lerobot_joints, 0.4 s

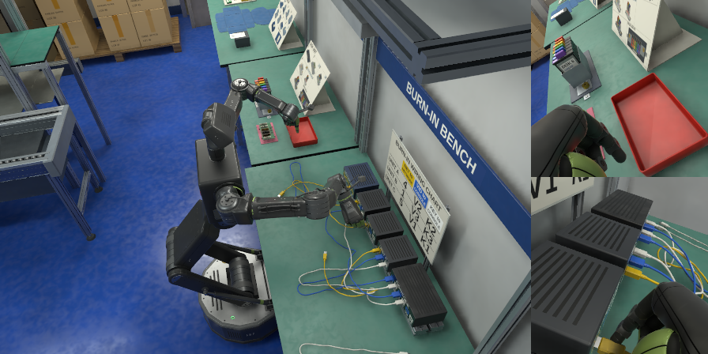R joints 99 20 -123 85 -113 91 -13, 576 -208 77, 38 -5 -92, -1 -100 5, 1, tips 13 36 124, 16 58 125, 7 45 63, -10 43 56, -22 42 51. L joints 113 66 -115 118 -115 106 -40, 429 402 172, 17 1 -99, 0 -100 -1, 11, tips 15 -28 125, 15 -66 125, 6 -43 74, -10 -40 66, -21 -39 60. Torso joints 387. Base. Camera 85 -1245 1498, 7 71 -70, 98 -17 -8
{"right_j1.pos": 99.2, "right_j2.pos": 19.6, "right_j3.pos": -122.9, "right_j4.pos": 85.3, "right_j5.pos": -112.9, "right_j6.pos": 90.9, "right_j7.pos": -13.2, "right_grip.pos": 1, "right_thumb_x.pos": 13.4, "right_thumb_y.pos": 35.7, "right_thumb_z.pos": 124.1, "right_index_x.pos": 15.8, "right_index_y.pos": 58.0, "right_index_z.pos": 125.4, "right_middle_x.pos": 6.8, "right_middle_y.pos": 44.6, "right_middle_z.pos": 62.6, "right_ring_x.pos": -9.9, "right_ring_y.pos": 42.7, "right_ring_z.pos": 55.8, "right_little_x.pos": -21.8, "right_little_y.pos": 41.7, "right_little_z.pos": 50.6, "left_j1.pos": 113.3, "left_j2.pos": 66.2, "left_j3.pos": -114.5, "left_j4.pos": 117.7, "left_j5.pos": -114.5, "left_j6.pos": 106.1, "left_j7.pos": -40.0, "left_grip.pos": 12, "left_thumb_x.pos": 14.9, "left_thumb_y.pos": -28.3, "left_thumb_z.pos": 124.7, "left_index_x.pos": 15.5, "left_index_y.pos": -65.9, "left_index_z.pos": 125.2, "left_middle_x.pos": 6.3, "left_middle_y.pos": -43.1, "left_middle_z.pos": 73.8, "left_ring_x.pos": -9.7, "left_ring_y.pos": -40.4, "left_ring_z.pos": 66.0, "left_little_x.pos": -21.0, "left_little_y.pos": -39.4, "left_little_z.pos": 59.5, "t1.pos": 386.6, "forward.pos": 0.0, "left.pos": 0.0, "turn_left.pos": 0.0}

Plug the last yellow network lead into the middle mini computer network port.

{"right_j1.pos": 98.3, "right_j2.pos": 18.1, "right_j3.pos": -122.4, "right_j4.pos": 81.8, "right_j5.pos": -112.6, "right_j6.pos": 91.1, "right_j7.pos": -12.5, "right_grip.pos": 0, "right_thumb_x.pos": 19.9, "right_thumb_y.pos": 66.6, "right_thumb_z.pos": 110.2, "right_index_x.pos": 22.4, "right_index_y.pos": 25.8, "right_index_z.pos": 108.4, "right_middle_x.pos": 6.8, "right_middle_y.pos": 44.6, "right_middle_z.pos": 63.0, "right_ring_x.pos": -10.3, "right_ring_y.pos": 42.2, "right_ring_z.pos": 56.0, "right_little_x.pos": -21.2, "right_little_y.pos": 41.0, "right_little_z.pos": 51.1, "left_j1.pos": 113.2, "left_j2.pos": 66.0, "left_j3.pos": -114.6, "left_j4.pos": 117.5, "left_j5.pos": -114.5, "left_j6.pos": 106.0, "left_j7.pos": -40.1, "left_grip.pos": 12, "left_thumb_x.pos": 14.8, "left_thumb_y.pos": -28.3, "left_thumb_z.pos": 124.7, "left_index_x.pos": 15.4, "left_index_y.pos": -65.6, "left_index_z.pos": 125.1, "left_middle_x.pos": 6.2, "left_middle_y.pos": -43.2, "left_middle_z.pos": 73.6, "left_ring_x.pos": -9.7, "left_ring_y.pos": -40.5, "left_ring_z.pos": 65.2, "left_little_x.pos": -21.2, "left_little_y.pos": -39.4, "left_little_z.pos": 59.3, "t1.pos": 386.6, "forward.pos": 0.1, "left.pos": 0.0, "turn_left.pos": 0.0}
